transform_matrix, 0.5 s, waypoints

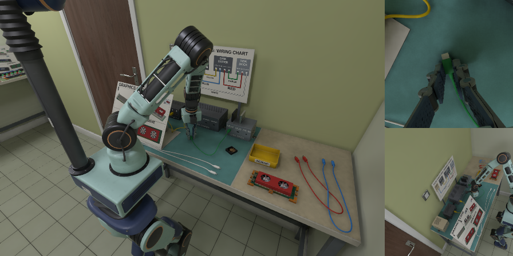R 451 -10 872, 9 9 -99, 73 -68 0, 16. Base. Camera -301 -499 1527, 70 45 -56, 53 -85 -2
matrix: 0.674 0.734 0.086 0.451 0.728 -0.680 0.088 -0.010 0.123 0.004 -0.992 0.872; gripper: 0.016
base: 0.000 0.000 0.000

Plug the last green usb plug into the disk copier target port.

matrix: 0.673 0.735 0.081 0.452 0.730 -0.678 0.080 -0.009 0.114 0.006 -0.993 0.869; gripper: 0.006
